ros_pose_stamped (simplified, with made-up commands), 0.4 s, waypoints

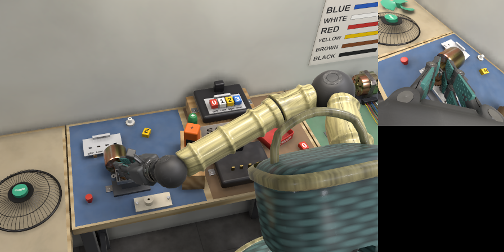R 683 191 946, 68 46 -57, 56 -83 0, 15. Camera -137 248 1950, 66 -21 -72, -29 -96 1
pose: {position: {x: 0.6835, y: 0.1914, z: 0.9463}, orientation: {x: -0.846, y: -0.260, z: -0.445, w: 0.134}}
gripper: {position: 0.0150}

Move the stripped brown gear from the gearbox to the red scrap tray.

pose: {position: {x: 0.6835, y: 0.1914, z: 0.9541}, orientation: {x: -0.846, y: -0.259, z: -0.446, w: 0.135}}
gripper: {position: 0.0000}
